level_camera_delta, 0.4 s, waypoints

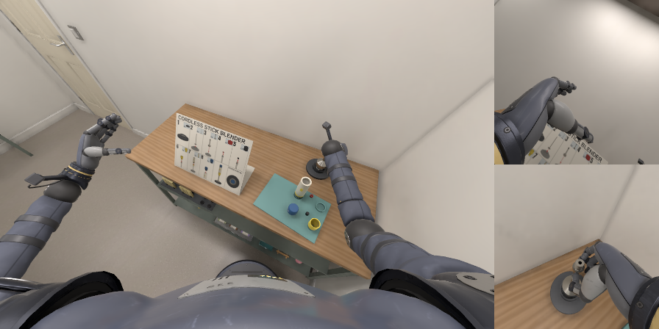R 402 654 533, -7 89 46, 98 -2 19, 4, tips 18 33 106, 18 58 108, 7 45 63, -10 42 56, -22 42 51. L -388 375 376, 90 -6 44, 42 43 -80, 96, tips 15 12 123, 21 -106 124, 4 -106 125, -13 -107 122, -28 -104 102. Camera 810, 0 82 57, 100 0 0

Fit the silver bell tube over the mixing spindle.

R499529500500500500497t500505497i501492496m500500500r500500500l501499501 L500500500500500500500
